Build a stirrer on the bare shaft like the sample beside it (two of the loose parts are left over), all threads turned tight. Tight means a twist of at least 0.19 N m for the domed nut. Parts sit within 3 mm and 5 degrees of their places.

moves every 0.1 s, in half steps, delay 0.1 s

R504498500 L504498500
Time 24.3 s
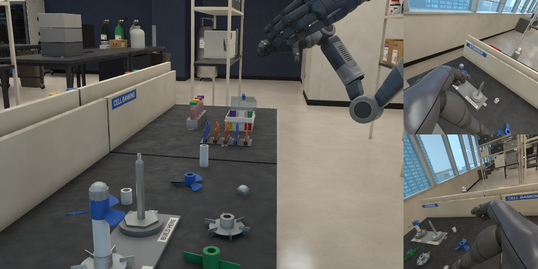C515 R562519563466552422406473523096t515488623i521606624m504606625r487607622l472604602e639563569 L543501456444567549566501575096t515512623i521394624m504394625r487393622l472396602e600497381

hold
Li501500500r500511501l500502501
R502500502 Li502500500m501500500r500542494l502524507
Lm502500500r502564467l506554496
Li502500500m502500500r503553447l507562468
Lr502525453l504539454
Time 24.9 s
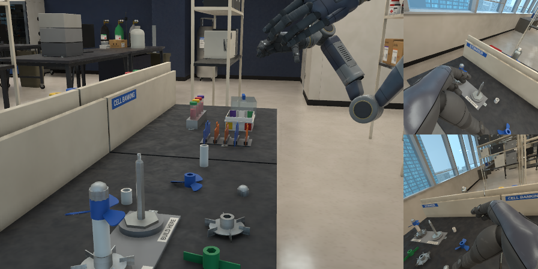C515 R562519564466552422406473522096t515488623i521606624m504606625r487607622l472604602e639563569 L543501456444567549566501575096t515512623i523394624m505394625r488448604l476435606e600497381

Lr501504475l502513464
hold
Lt500499500i500501500m500501500r500500497l501500494
L500502500t500491501i500512501m500509500
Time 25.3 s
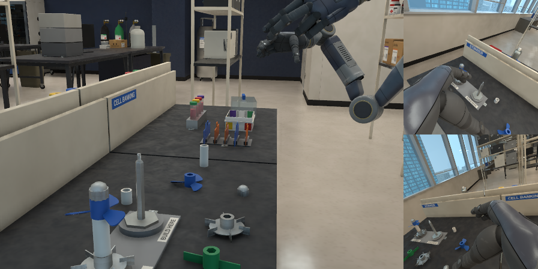C515 R562519564466552422406473523096t515488623i521606624m504606625r487607622l472604602e639563569 L543501456444567549566501575096t515512623i524395624m506394625r490460568l479461563e600497381

L496506498t500489501i500515501m500512500
L490518495t500485501i500514500m500512500
L484530493498500498500t500487500i500512500m500512500
L477544491t500487500i500505500m500512500
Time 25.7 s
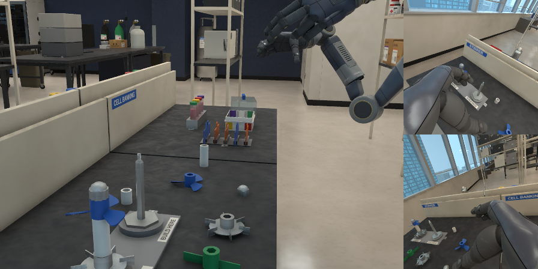C515 R562519564466552422406473523096t515488623i521606624m504606625r487607622l472604602e639563569 L541505455444567549566501575075t515499624i524411625m506406625r490460566l479461560e601501380

Re500500500 L473558490498498498500t500493500i500506500m500511500e512536495
L473572488498498496500t500495500i500504500m500505500e514536495
L473584488496498496500t500496500i500503500l500500499e512546497
L473592490496498496500t501484499i499507500m500506499r500499498l500500498e510550499
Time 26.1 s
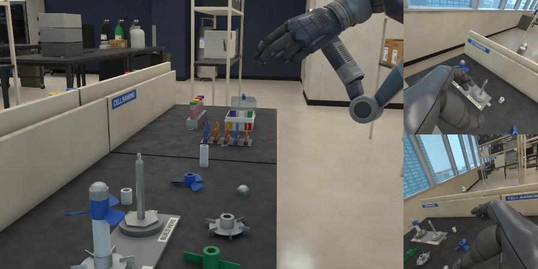C515 R562519564466552422406473523096t515488623i521606624m504606625r487607622l472604602e639563569 L534519453446570547566500575056t515489624i524418625m506418625r490460566l479461560e604510379

L475594491496498496500t500496500i500503500m500503500r500499500l500500499e508548504
L477594491496498494500t500503500i500499500m501500500e506546506
L480594493496498494500m500497500r500500501l500500501e504542506
L480594493496498494500m500498500e502540508
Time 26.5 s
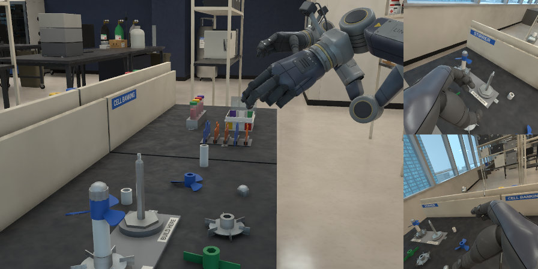C515 R562519564466552422406473523096t515488623i521606624m504606625r487607622l472604602e639563569 L528541450448573544565500576049t515484624i524420625m506420625r490460566l478461559e606520380

L480594493496498494500e501540510
L480596495496498496500e499540514
L482596495496498496500e497540516
L484594497496498494500e495538516
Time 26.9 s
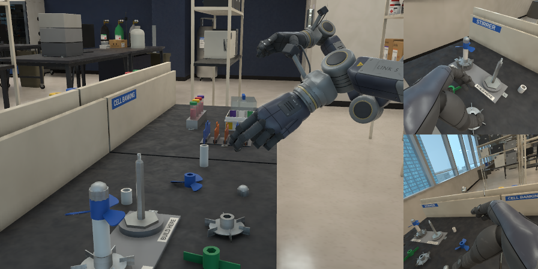C515 R562519564466552422406473523096t515488623i521606624m504606625r487607622l472604602e639563569 L523563449451576541564500577054t515488624i524418625m506418625r490460566l478461560e606529382

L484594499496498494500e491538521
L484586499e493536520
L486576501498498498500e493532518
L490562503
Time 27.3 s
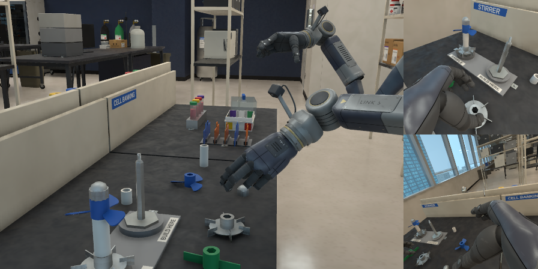C515 R562519564466552422406473523096t515488623i521606624m504606625r487607622l472604602e639563569 L519583448453579539563500577054t515488624i524418625m506419625r490460566l478461560e605537386

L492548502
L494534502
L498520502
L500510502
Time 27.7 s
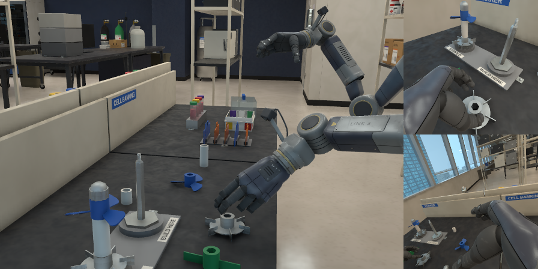C515 R562519564466552422406473523096t515488623i521606624m504606625r487607622l472604602e639563569 L517594449453579538563500578054t515488624i524418625m506419625r490460566l478461560e605542389

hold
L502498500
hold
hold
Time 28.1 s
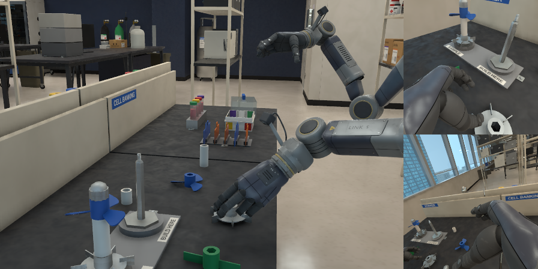C515 R562519564466552422406473523096t515488623i521606624m504606625r487607622l472604602e639563569 L517595449453579538563500578054t515488624i524418625m506419625r490460566l478461560e605542389

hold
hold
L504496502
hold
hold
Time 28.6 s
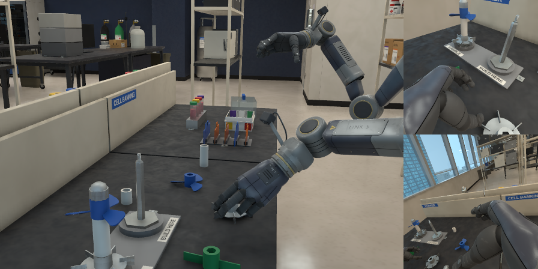C515 R562519564466552422406473523096t515488623i521606624m504606625r487607622l472604602e639563569 L517594449453579538563500578054t515488624i524418625m506419625r490460566l478461560e605542389

hold
L504496506
L507494516e486498505
L510492529
L513490543
